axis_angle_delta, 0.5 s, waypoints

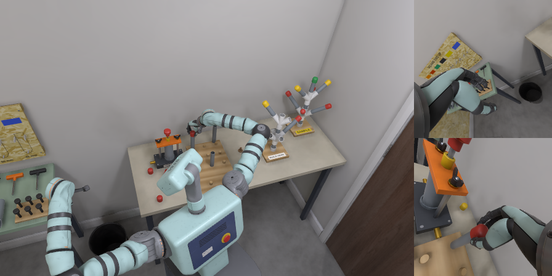R 589 -348 149, 2 4 -100, 98 19 2, 26, tips 14 20 105, 21 58 106, 3 58 105. L 419 382 362, 0 0 -100, -100 0 0, 40, tips 12 -13 105, 20 -66 106, 5 -65 105. Base. Camera -423 399 1417, 53 -45 -72, -62 -79 3

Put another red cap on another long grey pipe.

right position: 0.0 0.0 -0.1; rotation: 0.09 1.00 0.00 0.1; gripper: 4.2; thumb: -0.1 -0.7 0.0; index: -0.1 0.8 -0.1; middle: 0.2 0.9 0.0
left position: 0.0 0.0 0.0; rotation: -0.78 0.55 -0.30 0.3; gripper: 4.1; thumb: 0.0 0.0 0.0; index: 0.0 -0.1 0.0; middle: 0.0 0.0 0.0
base: 0.0 0.0 0.0
